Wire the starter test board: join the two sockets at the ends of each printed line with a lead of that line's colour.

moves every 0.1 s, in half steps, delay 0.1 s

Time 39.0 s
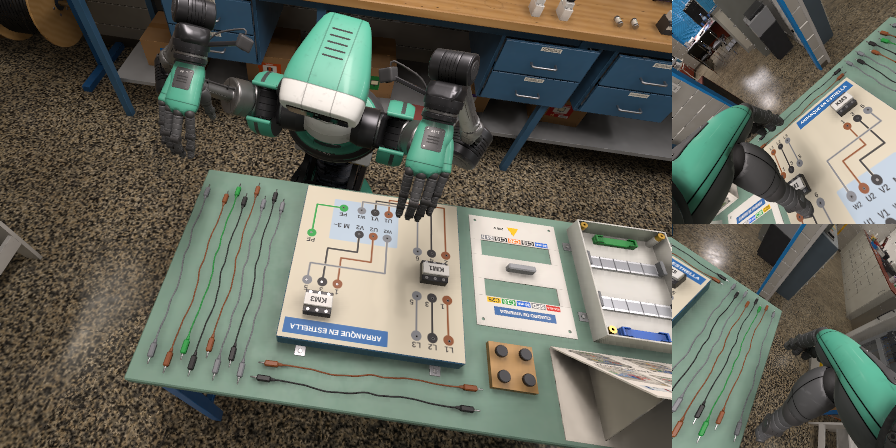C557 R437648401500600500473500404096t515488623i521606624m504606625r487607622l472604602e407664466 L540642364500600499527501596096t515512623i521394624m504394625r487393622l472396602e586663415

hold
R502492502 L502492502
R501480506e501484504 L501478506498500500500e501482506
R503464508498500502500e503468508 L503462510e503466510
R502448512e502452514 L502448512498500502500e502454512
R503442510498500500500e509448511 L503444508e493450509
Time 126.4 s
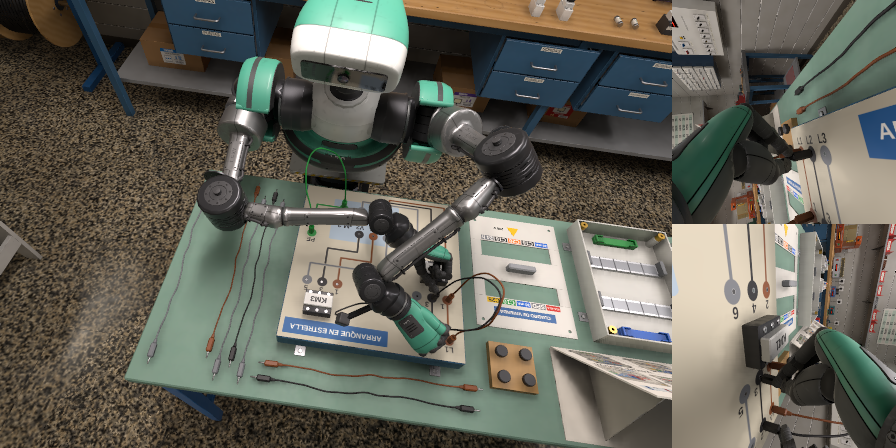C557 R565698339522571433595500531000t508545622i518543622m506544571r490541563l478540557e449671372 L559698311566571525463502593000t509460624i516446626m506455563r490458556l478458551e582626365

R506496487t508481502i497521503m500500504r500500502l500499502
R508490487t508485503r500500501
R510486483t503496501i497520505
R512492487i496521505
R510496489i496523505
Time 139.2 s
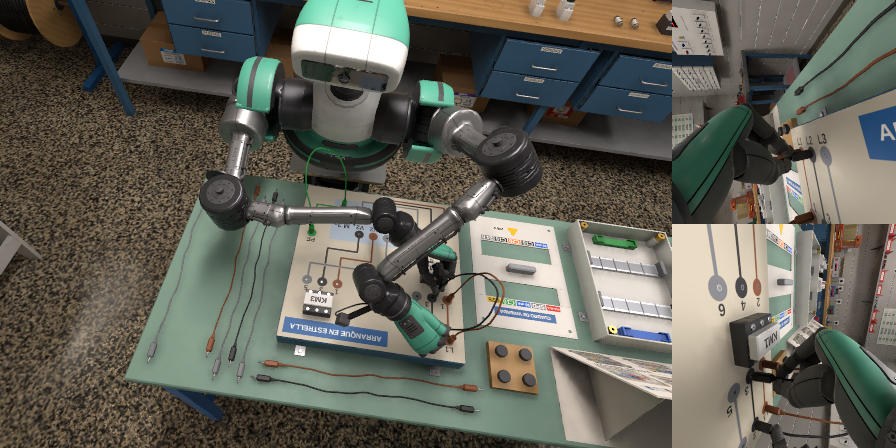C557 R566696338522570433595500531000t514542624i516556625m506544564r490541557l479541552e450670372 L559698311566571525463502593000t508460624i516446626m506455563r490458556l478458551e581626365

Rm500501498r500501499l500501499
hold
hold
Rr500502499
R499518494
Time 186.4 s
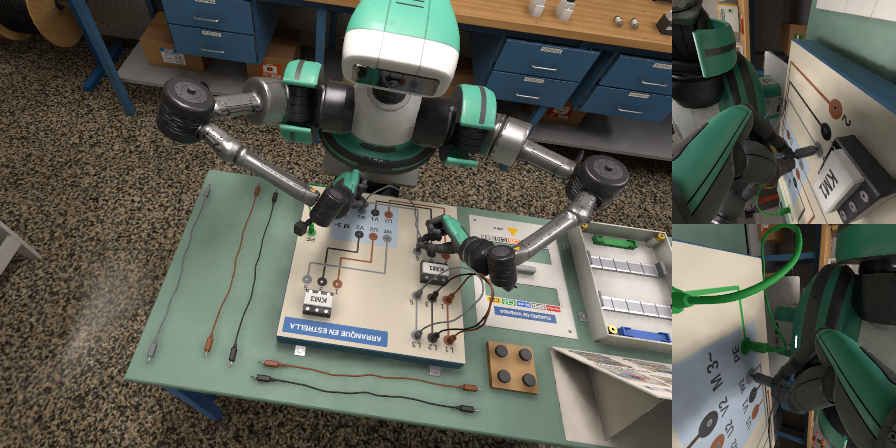C557 R527697397568571518475500597000t514538624i518547624m506543572r490540564l479539558e433632399 L561696366431570519473500404000t513460624i516445626m506457570r490460563l479461557e650656382

Rt502516495i502489495m500500497r500500497 L500510498500498498500m500500497l500500498
Rt501507498i501493497m500500497l500500498 Lm500500497r500500497l500500498
Rt501507498m500500497r500501498l500500498 Lm500500497l500500498
Rm500500499l500500499 Lm500500497r500499497l500499498
R503514496r499501500 L501514496
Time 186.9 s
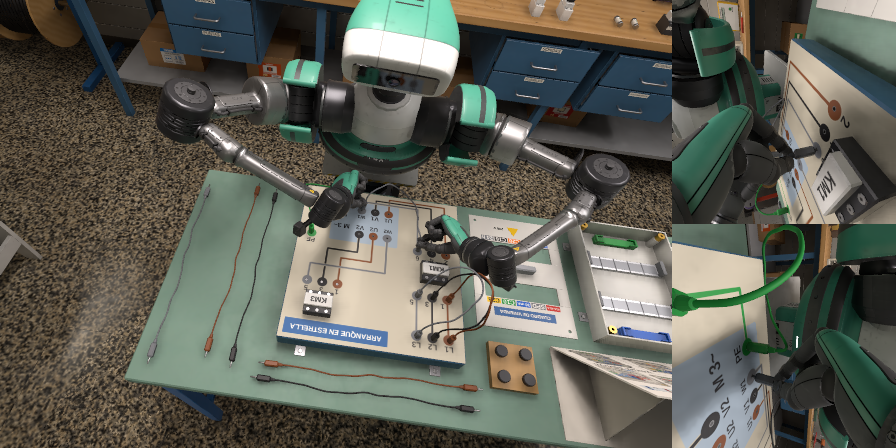C557 R527697397569571518475500597000t514540624i517550625m506543568r491541560l479540555e433633399 L561697366432571519474500404000t513459624i516445626m506457566r490460559l478460553e650656382

R503520496m500500501l500500501 L503520494m500499498r500499498l500499498
R503526496r500500501 L503524494
R503530496 L501522492
R503530496 L501520492m500499499r500499499l500499499
hold
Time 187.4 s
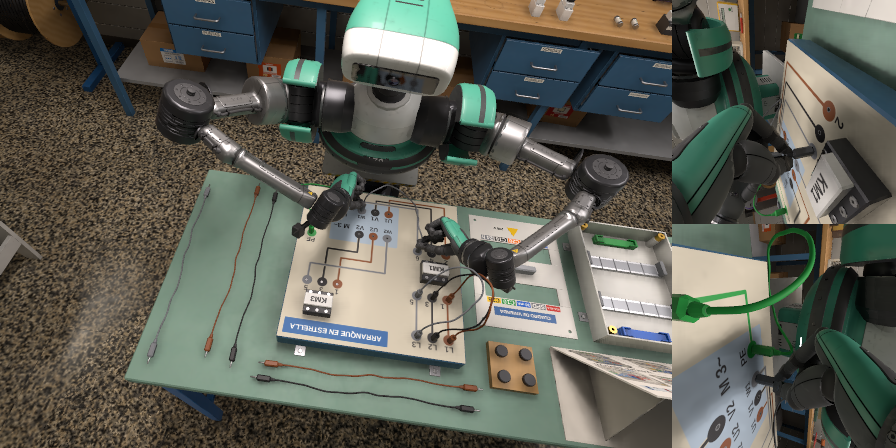C557 R526699397569570518475500597000t514540624i517550625m506543569r490541561l478540556e432634399 L561698366431570519473500404000t512458624i516445626m506455564r490459557l478459551e650656382

hold
R506502501m500500501 L504506497t506480492r500499499
R501484504t502505498i501495498r500500501l500500501 L506494501t505485494i504519492m500501501r500500501l501501501
R492466503t501497499i499505500m500500503r500500502l500500502 L506492501t504499498i501505497m500501505r500502503l501502504
R478448499t501491500i498513501m500500505r499501503 Lt503510500i499492499m500501509r500502505l500501505
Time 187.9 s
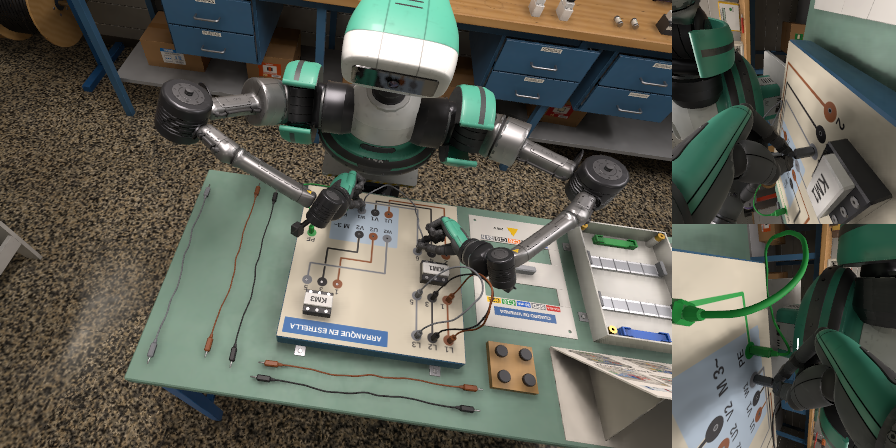C557 R525696397568571518475500597000t514539624i517550625m506543570r490541562l478540556e431633401 L562698366432571519474500404000t513459624i516445626m506456565r490458558l478459552e651657382

R463426493t501490501i498514501r500500502l500500502e476482543 Lt502512500i499490499m500501505r500501504l501502507
R455408488r500500502e475480549 L504494499t502512501i499489500m500500502r500500503
R456390484t500497500e480480548 L513480496t500506501i499494500m500500502r500500502
R460380483498496500500r500499502e490472541 L525458493t500501500i500499500r500500502
R470370484485490504500l501499501 L538430491r500500502l500500501
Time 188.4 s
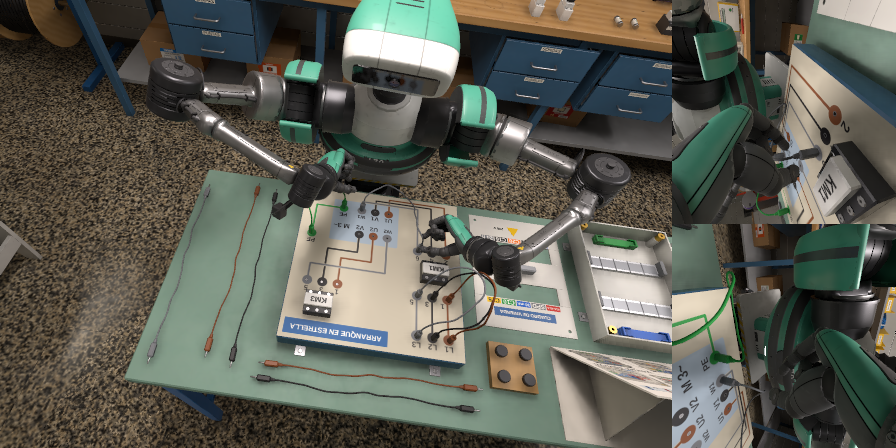C557 R514672394568571517475501597009t515530624i515564626m506544575r490541565l478540558e426628413 L564693365432571518474500403011t515472624i515435625m506456572r490460563l479461559e652655384

R476372481475484509500 L544408490t500499500m500500502r500500502
R465396459466480514500 L538390491502498498500r500500502e505472511
R447428430461476517500 L521380497507494493500r500500502e494466499
R431472410457474522500 L483382508512486483500e482458485
R424510405454472526500 L444396523520478474500e468454469
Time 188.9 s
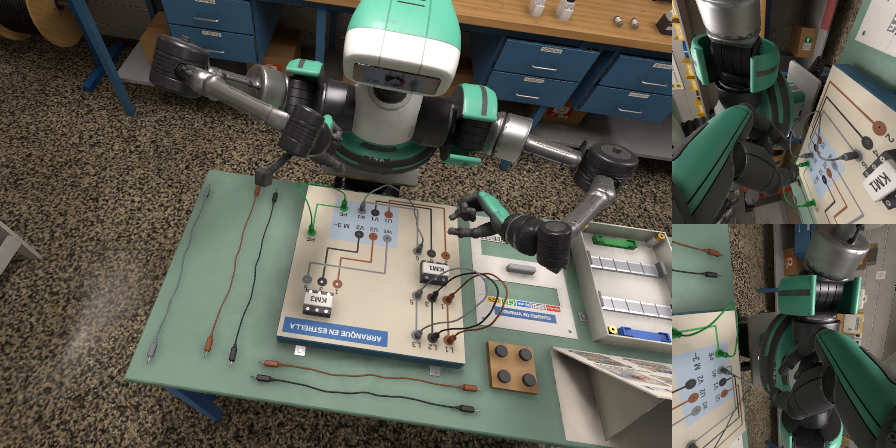C557 R503650381556582505457524587009t515530624i515564626m506544575r490540566l479539559e431618414 L571666364435574518479505402010t515471624i515436625m506456574r490460566l479461560e652648386

R426536407454472528500 L408422538524472469500e459452462
R429546412454472530500 L387446547527468465500e447450457
R435550415453474532500 L378468552529466462500e441448458
R441554415455474534500 L378480550530464460500e435448459
R445556416455476538500 L381490549530464460500e430450462
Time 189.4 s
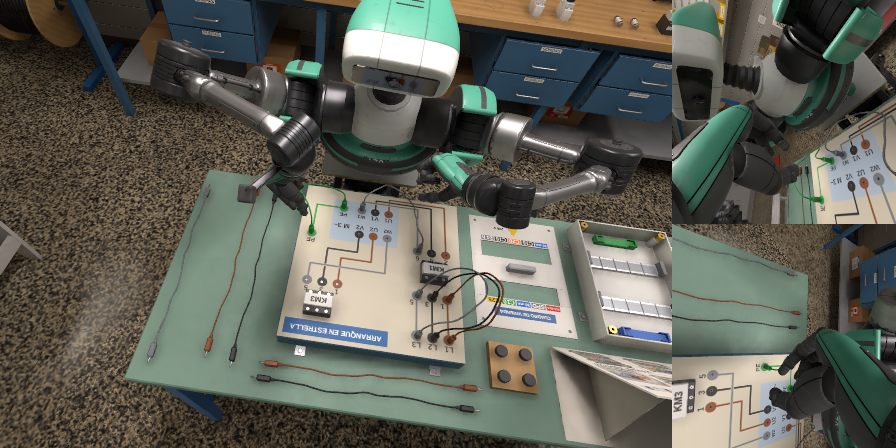C557 R484661358535592483430538561009t515530624i515564626m506544575r490540566l479539559e431620412 L545653376456587520511528405010t515471624i515436625m506456574r490460566l479461560e638635376

R449560416456476541500 L385494547530464460500e427448470
R449566414456476541500 L387498545530464460500
R451570413458478541500e502510486 L389498544528464457500
R454576409458480543500e507510479 L390504542528464457500
R458582408460480543500e514512468 L391508542528464459500
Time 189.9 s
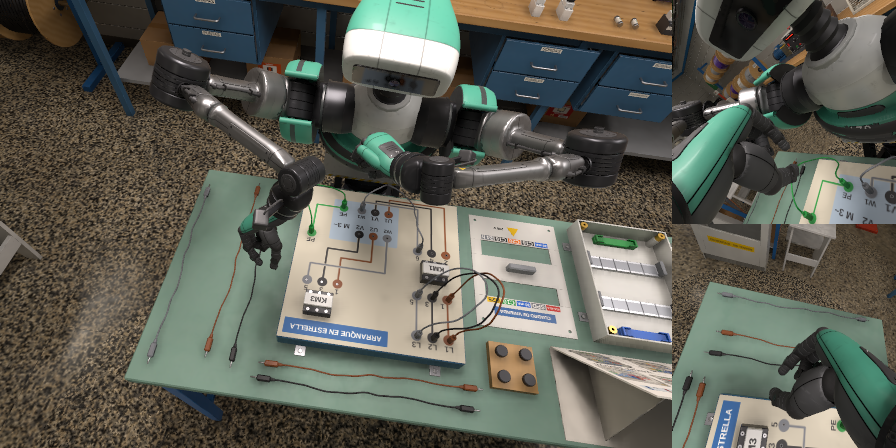C557 R470677335509588454409526533009t515530624i515564626m506544575r490540566l479539559e431623409 L518652388482593533551537423010t515471624i515436625m506456574r490460566l479461560e617622370

R460588410462482541500 L391512542528464459500
R463590414467484538500e515538450 L390516542526464459500
R469590427472488531500e509556447 L387526543526464457500
R473586444478492525500e502570452 L385536543526462457500
R483574461486494516500e505558462 L387552543524462459500
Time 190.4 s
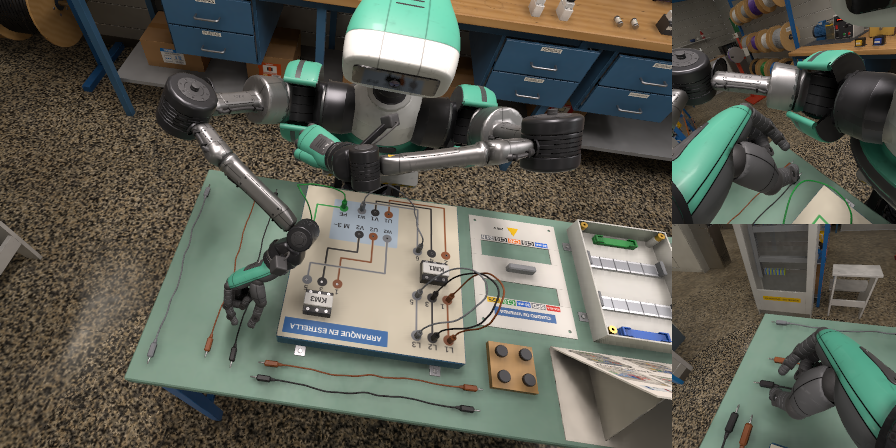C557 R460698315491574433402504517009t515530624i515564626m506544575r490540566l479539559e434633397 L492656400503586551583526451010t515471624i515436625m506456574r490460566l479461560e591614370

R489562476490496511500 L396572541523462461500
R496546485 L419596534521464462500
R499538494 L444618523519466466500e438548478
R502522498 L468630514516474474500e464578455
L483632508511480481500e477598446
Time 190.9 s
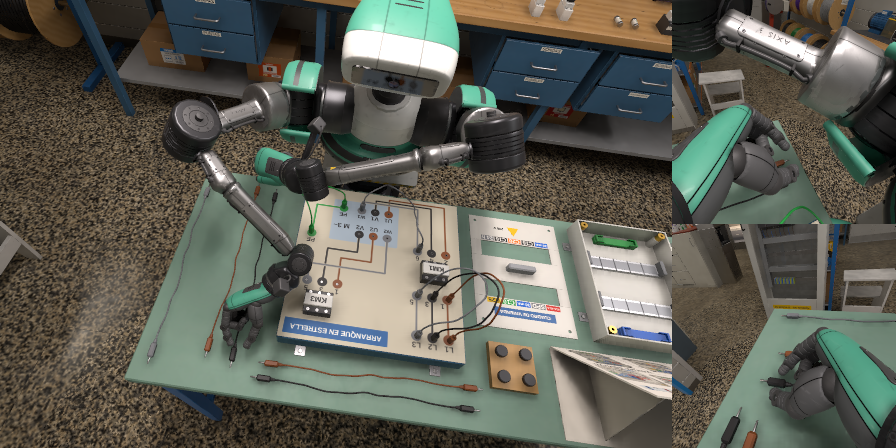C557 R459709311489571430401500516009t515530624i515564626m506544575r490540566l479539559e436640393 L474679408511573568598504480010t515471624i515436625m506456574r490460566l479461560e572623368

R500502500 L493622505e484600453
Re498504500 L495606505501496496500e493596463
L497584504e497580473
L497566504e496564483
L500548502e497548490
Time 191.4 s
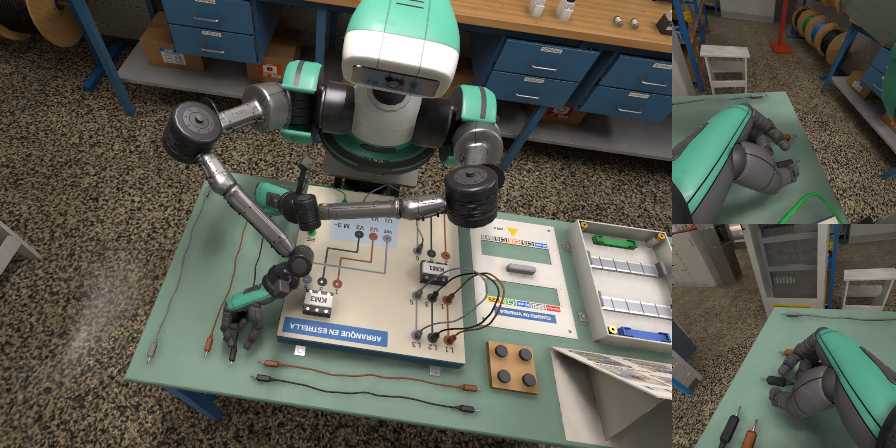C557 R459710311489571430401500516009t515530624i515564626m506544575r490540566l479539559e435640393 L472704409512571570599500484010t515471624i515436625m506456574r490460566l479461560e569645359

L500536502e501540492
L500520500
L500508500
hold
hold
R489510494500494500500e487516506 L491508509500498500500e496514499
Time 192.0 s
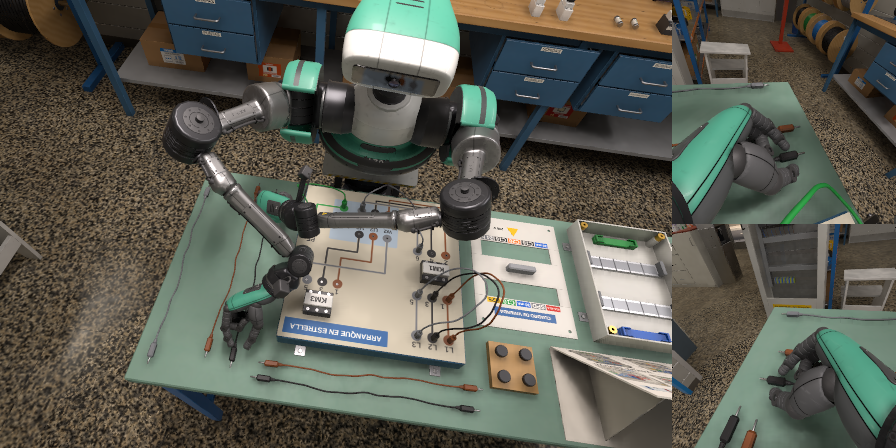C557 R459710311489571430401500516009t515530624i515564626m506544575r490540566l479539559e435640393 L472710409511571570599500484010t515471624i515436625m506456574r490460566l479461560e569651358

R480520487500490500500e474530513 L482516514e488528500
R477526489500492500500 L482522514502498502500e488532500
R487522492500494500500 L489522509e492524501
R494520497 L497520504500498500500e498524500
R500516500 L500516502e502524498
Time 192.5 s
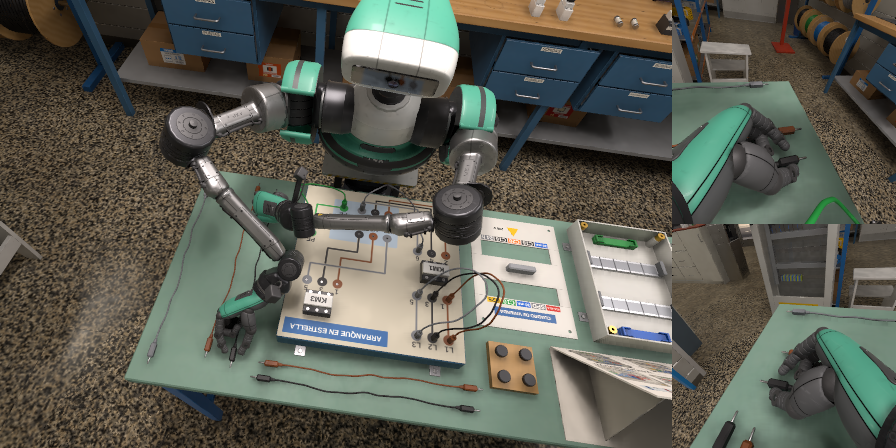C557 R455715309493571430400500510009t515530624i515564626m506544575r490540566l479539559e432645394 L469714411510570570599500486010t515471624i515436625m506456574r490460566l479461560e567657358

R500508500 L500508500e502514498
Le500504500
hold
R500502500i500501499 L500500500
hold
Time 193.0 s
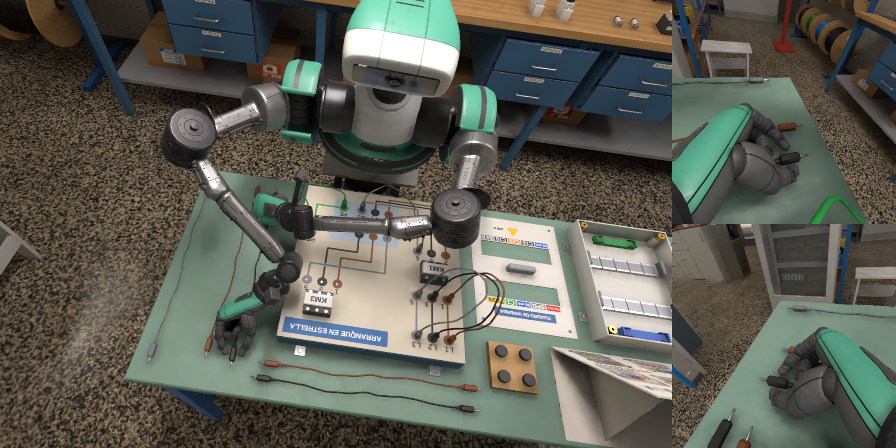C557 R455716309493571430400500510009t515530624i515564626m506544575r490540566l479539559e432645394 L469716411510571570599500486010t515471624i515436625m506456574r490460566l479461560e567659358

hold
Rt499504500i500497500 L500500500t500495500i500504500
Ri500497501 L500502500
Li500504500
Rt499504500i500496500 Lt499495500i500504500
Rt499504500i500494500 Li500504500e502508498
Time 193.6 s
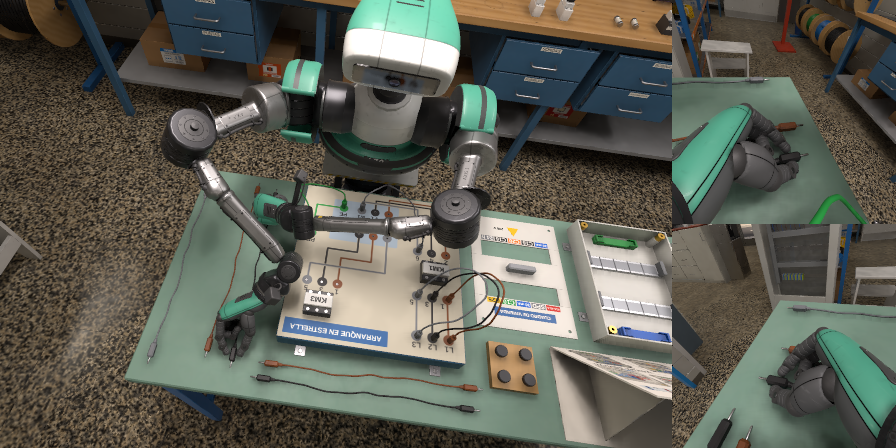C557 R455716309493571430400500510004t516533624i515561626m506543574r490540566l479539559e432645394 L469716411510570570599500486004t516467625i516439625m506456574r490460566l479461560e567659358

Rt499504500i501494500 Lt499495500i501505500
Rt499501500i500498500 Lt499497499i500503499
Rt500506498i501494497m500500499r500500499 Lt499491497i501508497m500500498r500500498l500499498
Rt500511496i502489495m500500497r500500497l500500497 Lt500486495i502513495m500500497r500500497l501500497
Rt500515494i502486494 Lt500485495i502513495m500500497l501500497
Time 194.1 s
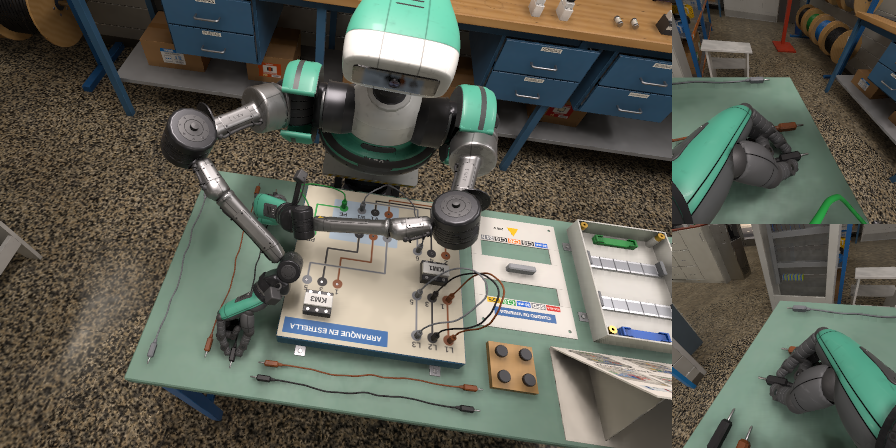C557 R455716309493571430400500510001t516535625i516558625m506544574r490540566l479539559e432646394 L469716411510570570599500486001t516465625i516442625m506456573r490460565l479461559e567660358

Rt500514495m500500497r500500497l501500497 Lt500485495i502514495m500500497r500500497l501500497
Rt500514495m500500497r500500497l501501498 Lm500500497r500500497
Rt499509497i501491497m500500497r500500497l501501498 Lm500500497l500500498
Rt499508498i501493498m500500497r500500497l500500498 Lm500500497r500500497l500500498
Rt499505499i501495499m500500497r500500497l500500498
Rt499506498m500500497r500501498 Lm500500497r500499497l500499498
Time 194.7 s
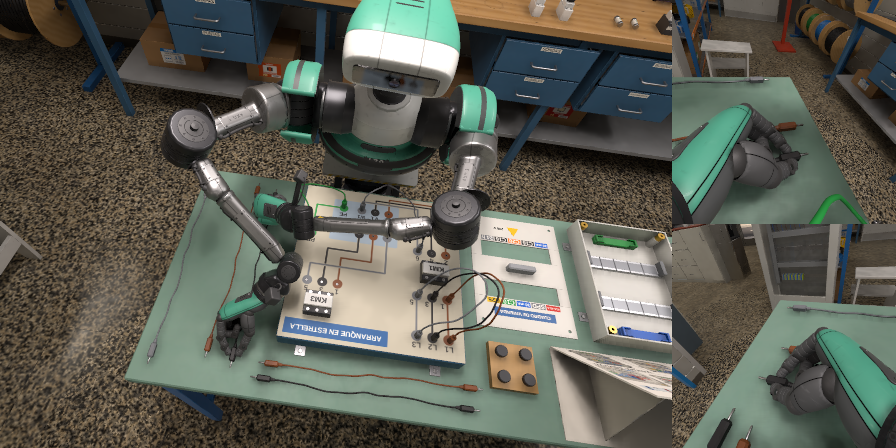C557 R455716309493571430400500510001t516535624i516558625m506544568r490540560l479540554e432646394 L469716411510570570599500486000t516464625i516442625m507456567r491460560l479461554e567660358

Rt499507498i501493498m500500497l500501499
Rt499509497i501491497m500500497r499501498l500501499
Rt499507498i501492497m500501498 Lm500499497r499499498l500499499
Rt500509497i502491497m500501498r500501498l500501499
Rt500510497i502490497l500501499
Rt500513496i502488496r500501499 L500488500
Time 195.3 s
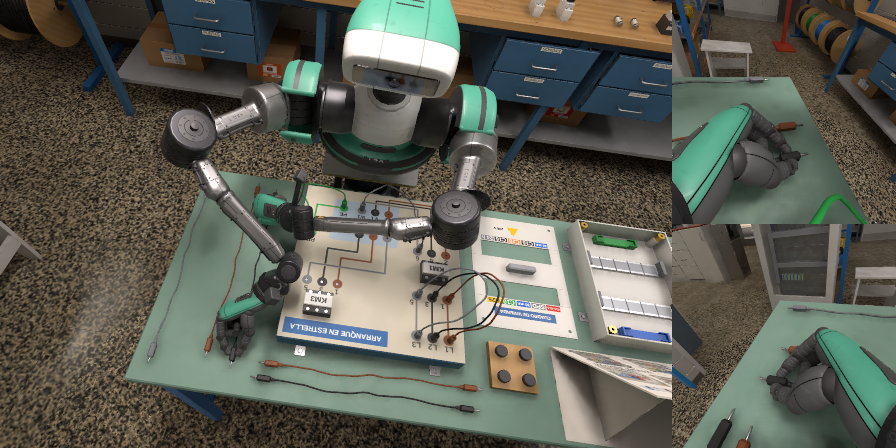C557 R455716309493571430400500510001t516535624i516558625m506545564r490541557l478541552e432646394 L469716411510570570599500486000t516464625i516442625m507455563r490458556l478459552e567660358

Rt500508498i501492497m500500499r499501499l500500499 L500466500r500498499l500499499e508494497
Rt499506498i500493498 L500436500t501487496i502512496e512478498
Rt500508497i501492497r500501500 L502410498t500492498i501507498e514448500
R500488500t500509497i502491497r500501500 L504386497t500493498i501506498m500500501r500500501l500500501e513416506
R502468502t500506498i501494498m500500501 L506374497498502502500l501501501e517404512
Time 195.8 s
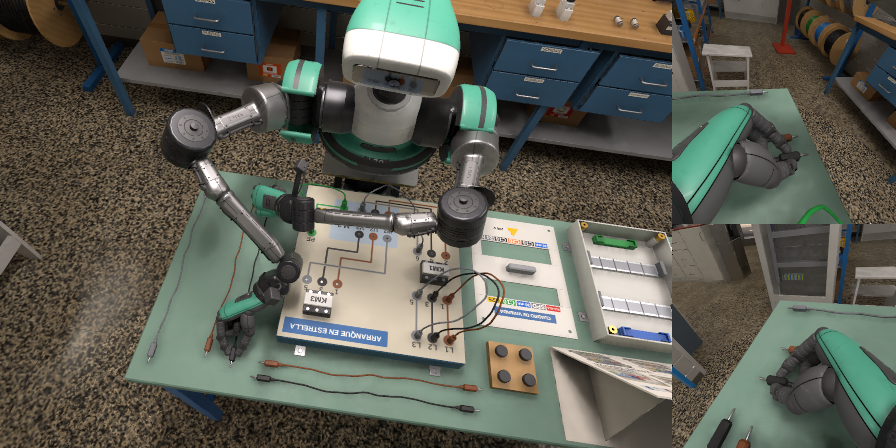C557 R455716309493571430400500510001t516535624i516558625m506545563r490542556l478542551e432645394 L469702411509571570599500487001t515464625i516441626m507455563r490457556l478458551e570650358

R508436503501502496500r500500501l501500501 L510366497493506505500t501492497i501508497e517394520
R515408506504504488500t500507498i500492497 L514364498488512513500t503491497i502510497e518390533
R525388509507508481500t500509498i501491497 L525368493481516518500t503489496i502511496e533392539
R537376513512512473500t501510497i502489496r500500499 L541376481477518521500t503488496i502512496r500500499l500499499e546418530
R547374522515514466500t501512497i502488496m500500499l500500499 L561392464475520523500t502486495i502514495m500500499e569450515
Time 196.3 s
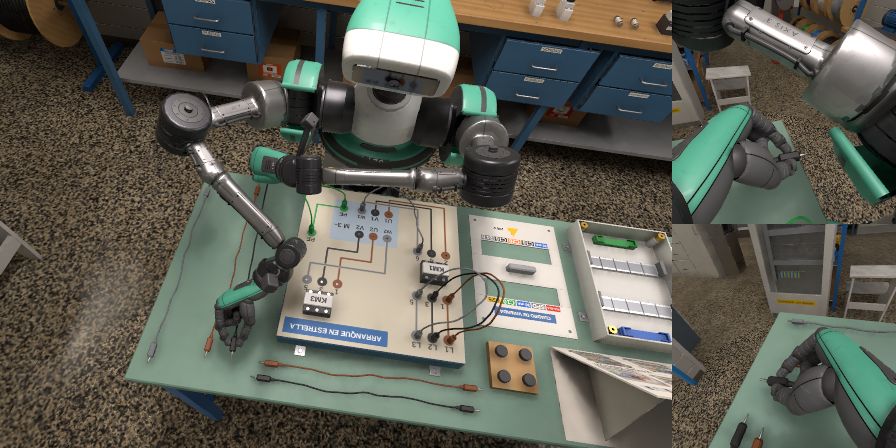C557 R459697310497574432401509514001t515535624i516558625m507545564r490543557l479542552e431636399 L473669409508579561597508478000t516464624i516442625m507455564r490457557l479459552e578624365

R558378532519516460500t501513496i502487496 L582416446473522525500
R564390549524520457500t501514495i502486495r500501499 L597442436470524526500
R568402564526522455500 L606464429468526528500
R570418580528522455500e513468510 L612484428468526528500
R571428590532522454500e514460516 L614494431466528530500
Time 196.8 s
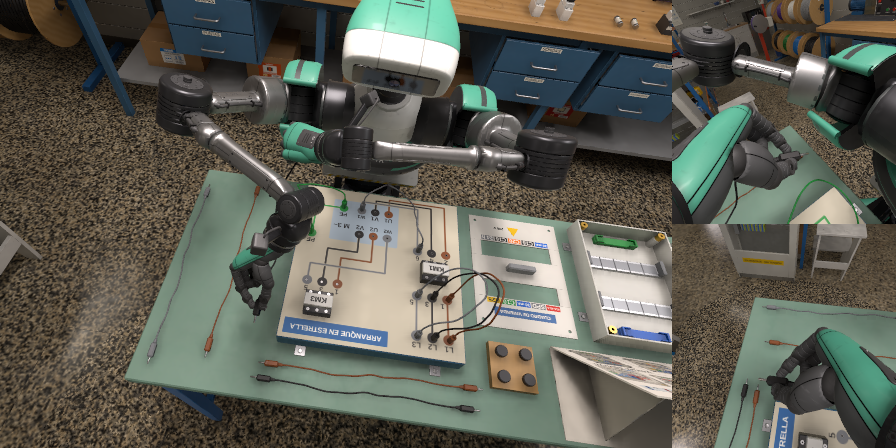C557 R474670322515583446414538534000t515536624i516557625m507545563r490543556l478542551e433628402 L495652393497592538587521456000t516463624i516442625m507455563r490457556l478458551e602623365

R570438596536524454500e515454522 L618500435466528530500e609552502
R570444598538524457500e511462522 L623502442464528529500
R567452600542524459500e504480515 L626504448464528529500
R567458602544522459500e499492510 L629502457464530531500
R567462604545522462500e495498507 L632502465465528532500
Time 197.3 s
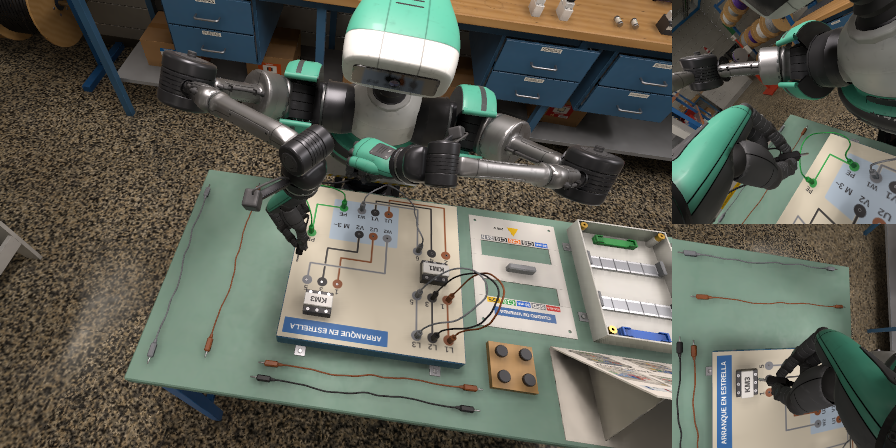C557 R492656347537587467442550564000t515536624i516557625m507545563r490543556l478542551e435620407 L525652377476596511567525430000t516463624i516442625m507455563r490457556l478458551e631636370

R566468608549520466500e493502507 L634504476466528530500
R568474610551518468500e491506507 L637506484466526528500
R570484612552516471500 L638510492468526526500
R570500610550516474500 L638516494470524526500
R567524606549512478500 L634528494471524524500
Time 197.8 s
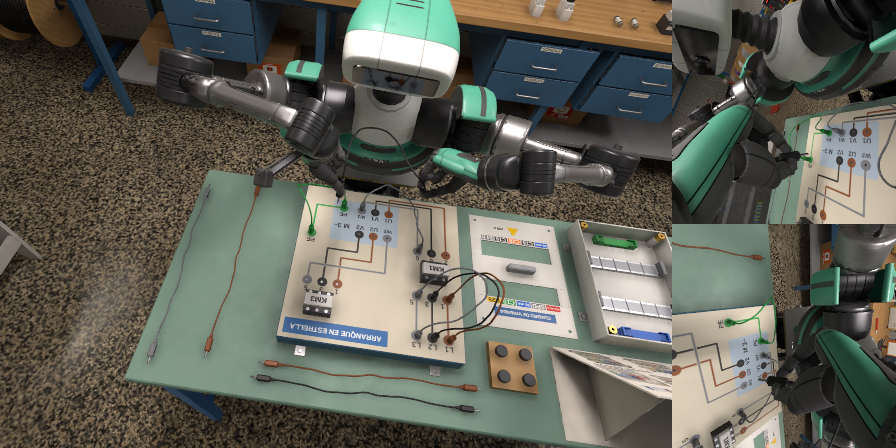C557 R511650375557582493467531589000t515536624i516557625m507545563r490543556l478542551e432622409 L559652371451587491543515411000t516463624i516442625m507455563r490457556l478458551e655651391

R557560586547510482500 L618554494473522523500
R541596556543508483500 L592586492477518521500
R530622530534506486500 L554612491482514516500
R530630518523502491500e501550464 L512624487487512510500
R536620515513500496500 L483616488491508505500
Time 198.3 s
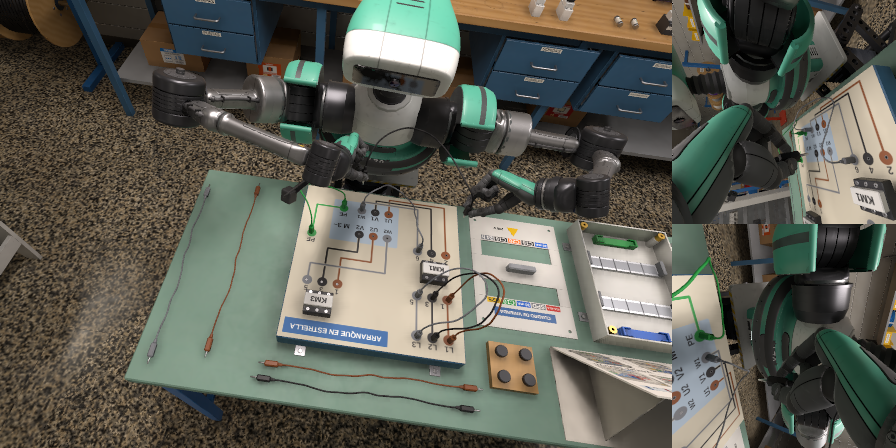C557 R523671392568571514477503597000t515536624i516557625m507545563r490543556l478542551e429634403 L581671368434573483526502403000t516463624i516442625m507455563r490457556l478458551e664659413

R540602515 L471598488
R539580513 L469576492
R531560510 L471556492
R525544507500502500500t502513496 L477542493
R519534507 L480532495
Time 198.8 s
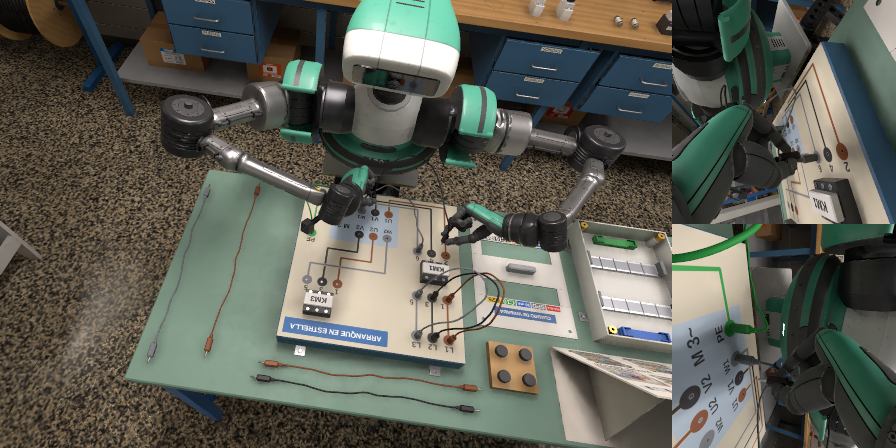C557 R533692395569570517476500597000t515536624i516557625m507545563r490543556l478542551e434640394 L574692365432572484523500403000t516463624i516442625m507455563r490457556l478458551e664661409

R514522504t501509497i502490496 L486520498t502489497i502512496
Rt501506499i501494498 Lt501493498i501508498
R502502500m500500501r500499501l500500501 Lt501494498i501507498m500500501r500500501l500501501
Rm500500502 Lt501494498
Rt501507498i501493498 Lm500501502
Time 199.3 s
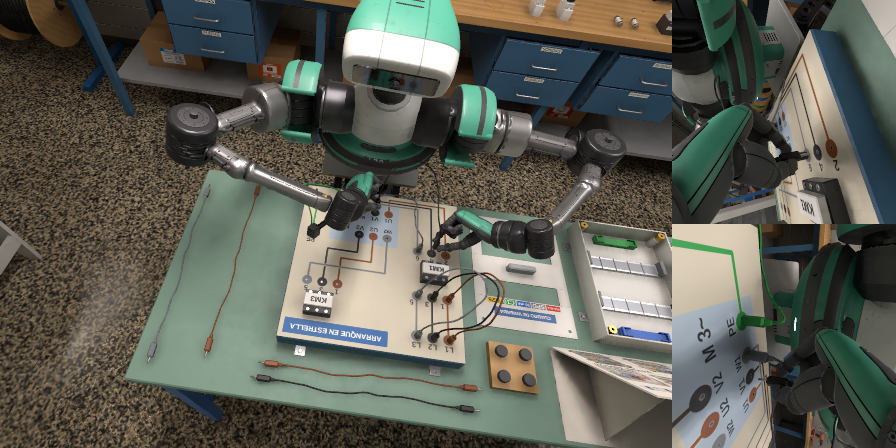C557 R535696396570570517477499597001t515535625i516558625m507545563r490543556l478542551e435641393 L571696365432572483523500403001t516464624i516441626m507455563r490457556l478458551e663661408

Lr500500501l501500501
hold
hold
R500508502502500502500 L502510500
R501516504504500503500e505500495 L502518500
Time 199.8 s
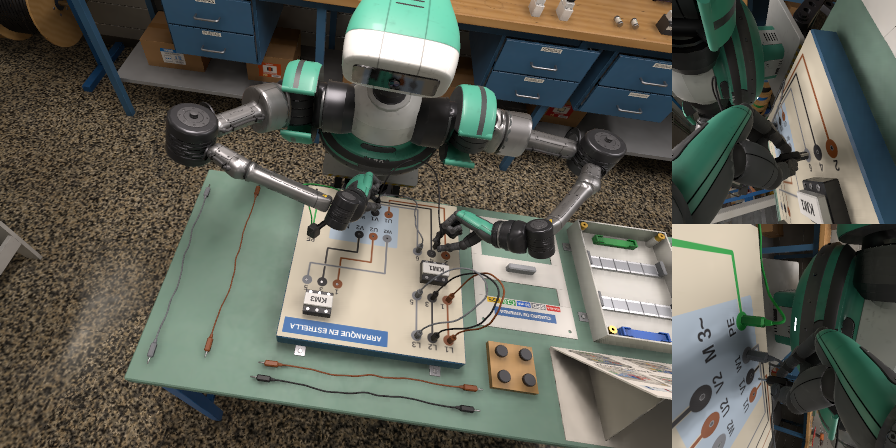C557 R535696396569570517477499597001t515535624i516558626m507545564r490542557l478542552e435641392 L572696365432572483523500403001t516464624i516442625m507456565r490457558l479459552e663661408

R502518502e509500493 L502518500
R500512500 L502512500500500502500
R500510500 L500508500
R500510502t501508497i502491497r500500501 L500508500
Rt501510497i502490497r499500500
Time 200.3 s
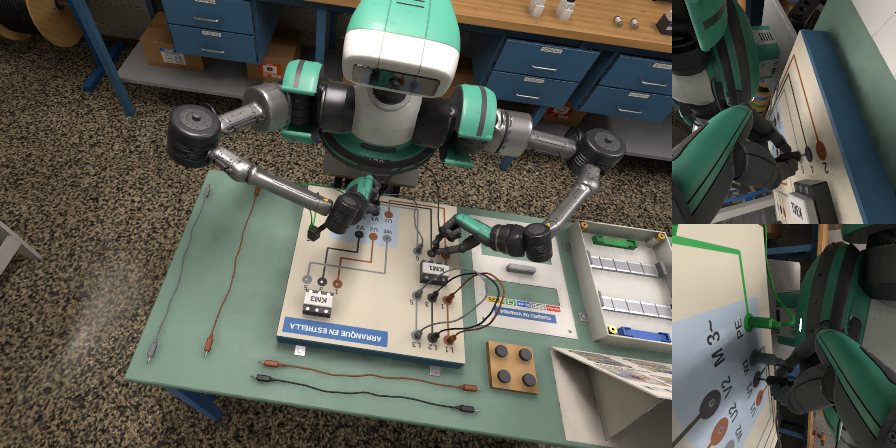C557 R535700396569570518477498597001t515535624i516558626m507545564r490542557l478542552e436642391 L572699365432571483523500403001t516464624i516442625m507456565r490457558l479459552e663661408

Rt501511496i502488496m500500499
Rt502512496i502487495r500501499
Rt502514496i502486495l500500499
Ri502485495m500500499r500501499
R498504498 L500504500
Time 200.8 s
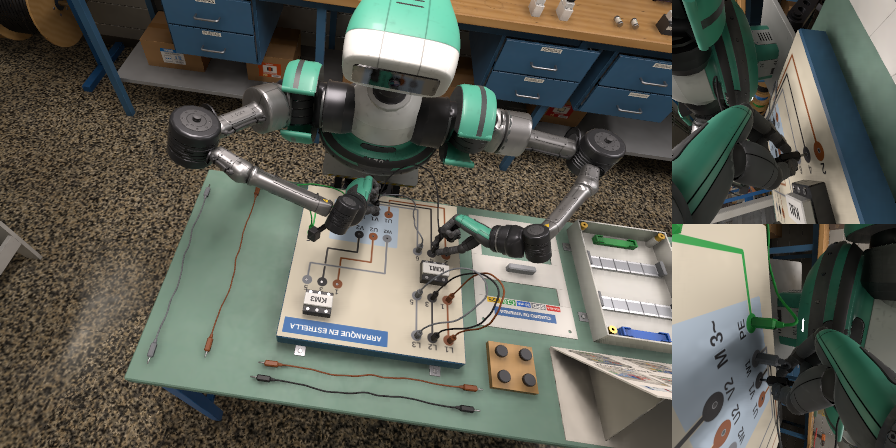C557 R535700396569570518477498597000t515536624i516557625m507545564r490543557l478542551e436642391 L572700365432571483523500403001t516464624i516442625m507456565r490457558l479459552e663661408

R499508496t502514495 L500508500
R501512496t502515495i503484494 L500512498
R503512496 L501512496t501492498i501508497
R503510496 L501510496t502490498i501510497m500500499r500500499l500500499
L500506498t501489497i502511497m500499499
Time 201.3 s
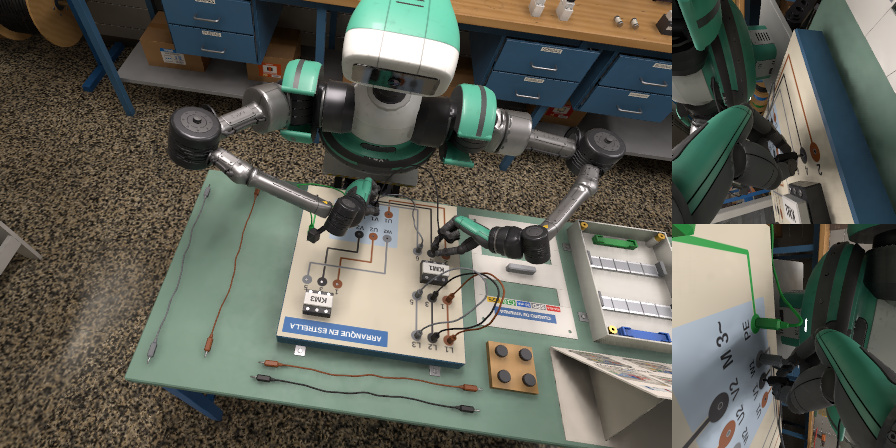C557 R535702396569570518477498597000t514537624i516558626m507545563r490543556l478542551e436643391 L572701365432571483523500403000t515464624i516442625m507456565r490457558l479459552e663661408

R500506498 Lt501487496i502512496
Lt502486495i503514495m500499499r499499499
Lt502485495i502515494
hold
hold
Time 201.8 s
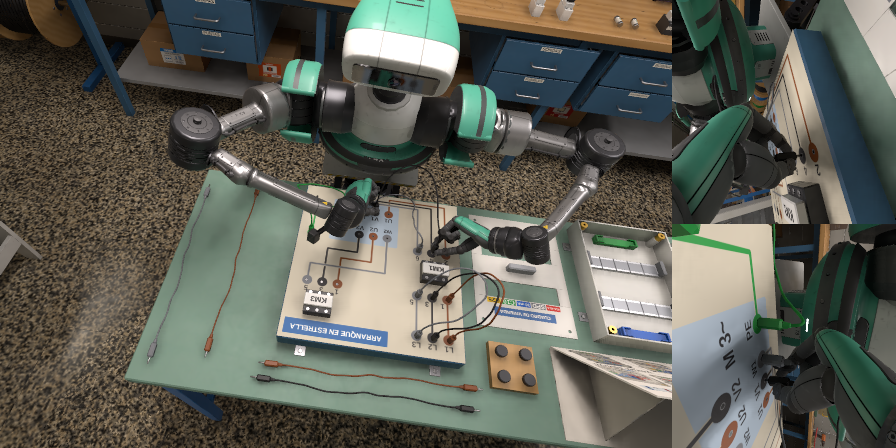C557 R535702396569570518477498597000t513537624i516558626m507545563r490543556l478542551e436643391 L572702365432571483523500403000t514463624i516441625m507455563r490457556l478459551e663661408

Lt503486495i503515495
L498500498
hold
L498506498
L500514498
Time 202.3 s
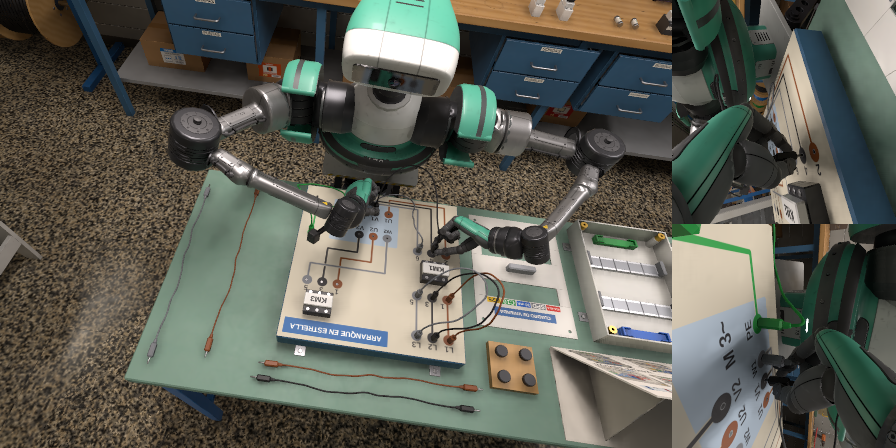C557 R535702396569570518477498597000t513537624i516558626m507545563r490543556l478542551e436643391 L572702365432571483523500403000t514462624i517441626m507455563r490457556l478459551e663661408

hold
hold
hold
R500500498i502484494 L498502498t502490497i501512496
R500496500t503509497i502489496m500500502r500499501l501500501 L498498498t501497499i500504499
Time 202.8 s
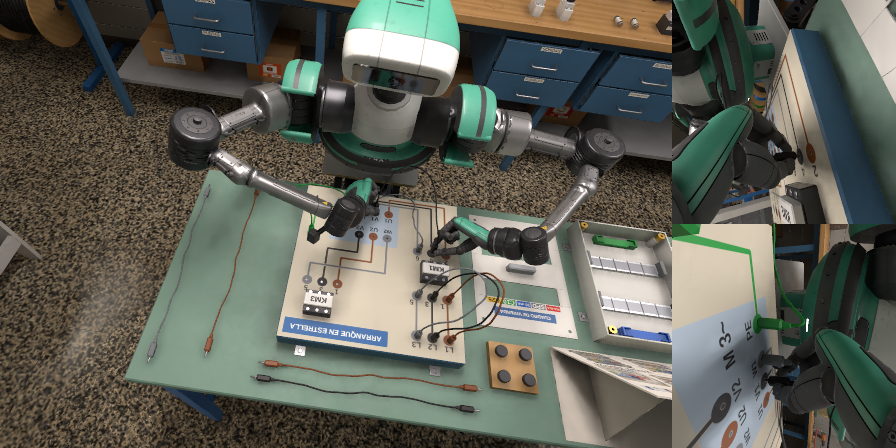C557 R535702396569570518477498597000t513537624i516558626m507545563r490543556l478542551e436643391 L572702365432571483523500403000t513462624i516441626m507455563r490457556l478459551e663661408

Rt502500499i500499498m500498504r500499504l501498505 Lt500501500i500499500
R500494498t501494500i499505499m500499509r500498505l501499505 L500494500t500501500
R502484500500498500500t501493501i499506500m500499505r500498508l501498507 L498482500t500501500i501498500
R504474501498496500500t500494501i499506501m500500503 L496468499t500502500i500498500
R504474503496496499500t500497500m499500502r500499503 L494466499t500505500i499496500m500500502r500501501l500501501
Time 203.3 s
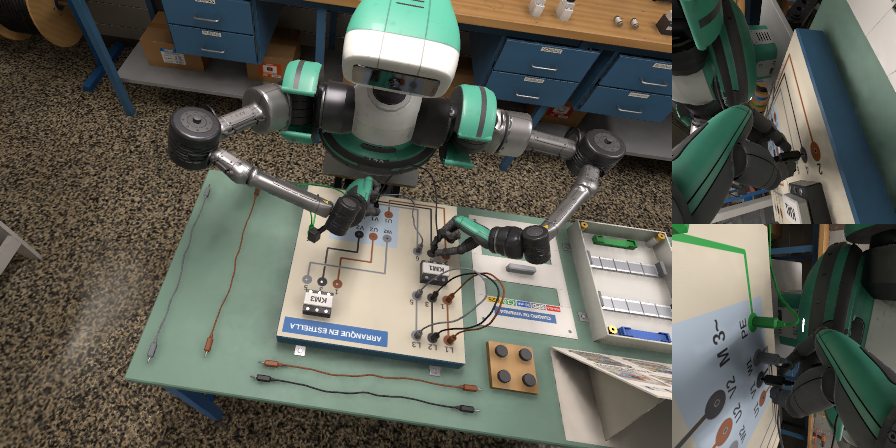C557 R535699396568570519475498597009t515530625i515564625m507544570r490540565l479539558e436642391 L572699365432571483523500403004t514465624i517438626m507455563r490457556l478459551e663661408

R504478501496496499500i500501500r500500502l500500501 L494470501t501505500i499497499m500501505r500500503l500501504
R504486501t500501500m500500502r500500501 L496482501t501504500i499499499m499500506r500501504l500501503
R502494500i500499500m500500502 Lm499501506l501502504
Rm500500502 Lm500500504r501503504l501502503
Lm500500502r500502504l501501503
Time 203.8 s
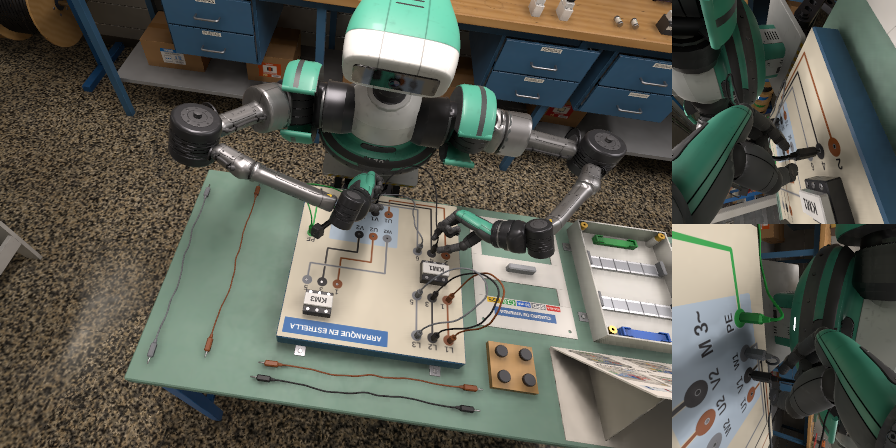C557 R536696396568571519474500596009t515530625i515565626m506543573r490540566l479539559e437640391 L571695365432571483523500403009t514470624i516436625m506456570r490459561l478461556e663661407

Rt500503500i500496500 Lt501498500i500502500m500501504r500501505l501500503
R498500500t500506500i501494500 L500500500500498502500t501496500i500504500
R496502501i501493500 L498502502
Rt500505500i501493500 Lt500496500i500504500
Rt500505500i501493500 Lt500497500i500504500
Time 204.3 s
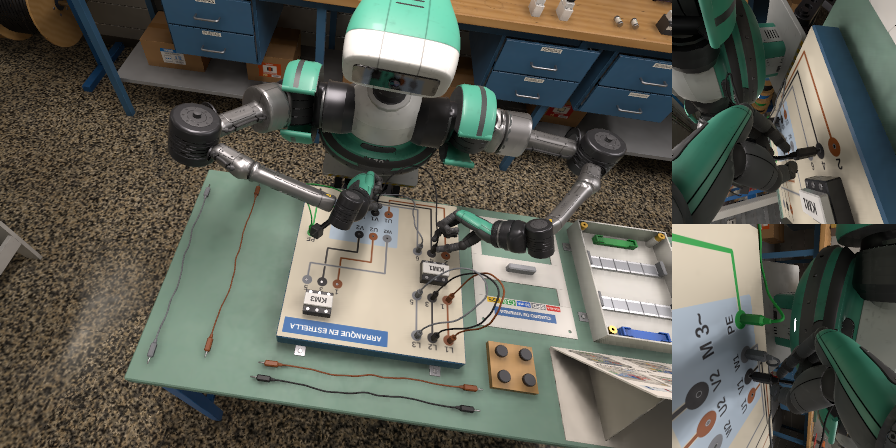C557 R536696396568571519474500596000t515536625i516557626m506543574r490540566l479539559e436640392 L571695365431570483524500403003t515466624i516439625m506457574r490460566l479461559e663661408

Rt500505500i501493500 Lt500497500i501504500
Rt500502499i500497499 Lt500497500i501504500
Rt501510497i502488496m500500499r500500499l500500499 Lt500497500i501504500
Rt502518493i503480492m500500497r500500497l501500497 L500500500t500496500i500504500
R500504498t502524490i504475489 L500504498t500498500i499500500
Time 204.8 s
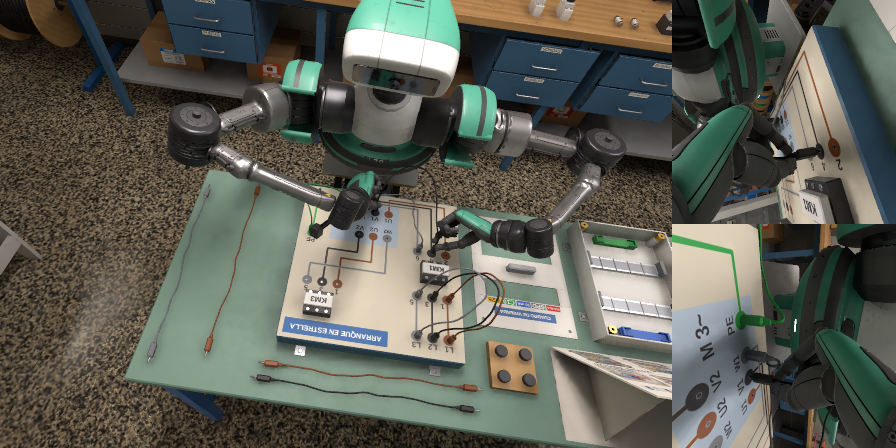C557 R536696396568571519474500596000t515538625i517554626m506543573r490540565l479539558e436640392 L571695365431570483524500403000t515462624i516444626m506457574r490460566l479461559e663661408

R503508496m500500497r500500497l501501497 L501508496t501493498i501508497m500500499r500500499
R503512496t502523491m500500497r500500497l501501497 L501512496t502486495i503516494m500500497r500500497l500500498
R503514494m500500497 L501512496t502481492i504521491l501500497
Rm500500497r500500497l500500498 Lt503480492i504522491m500500497r500500497
Lm500500497r500500497l501499497
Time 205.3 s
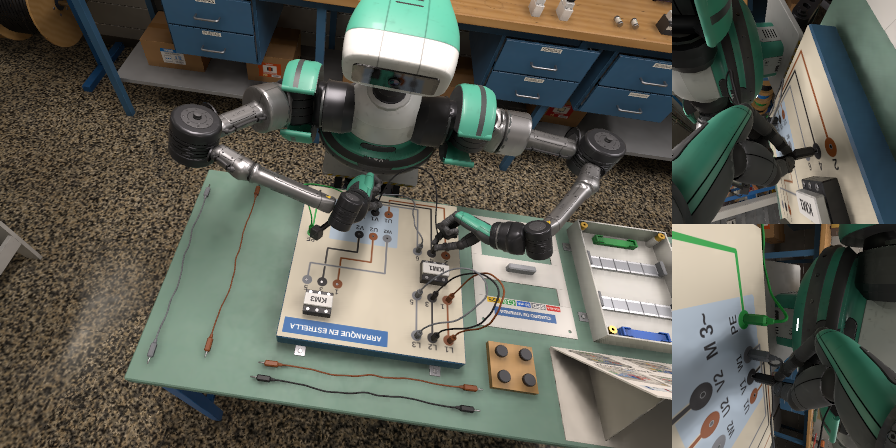C557 R536697396569570519474500596000t512539624i517553626m506544568r490540560l479540554e437641391 L570697365431570483524500403000t513459623i516445625m506457571r490460563l479461557e663661408

Rm500500497r500501497l500500498 Lt504481492i504522490m500500497
Lm500500497r500500497l500500498
Rm500500497r500501498l500501498 Lm500500497r500499497l500500498
hold
Lm500500497r500499497l500499498
